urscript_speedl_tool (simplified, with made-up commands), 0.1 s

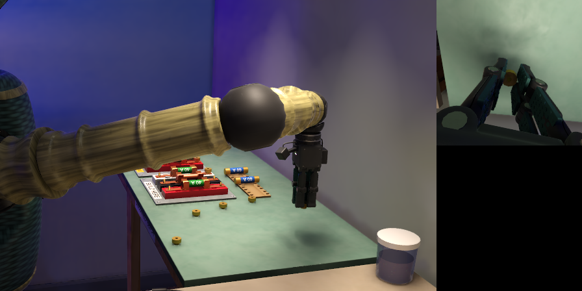R 235 519 1446, 1 100 -1, -14 1 99, 18. Base. Camera 621, 1 26 97, 100 -3 0

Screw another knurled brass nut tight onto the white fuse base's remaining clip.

speedl(in_tool([0.154, 0.233, 0.006, 0.04, 0.01, -0.79]), a=5)
rq_move(226)
set_base([0.000, 0.000, 0.00])
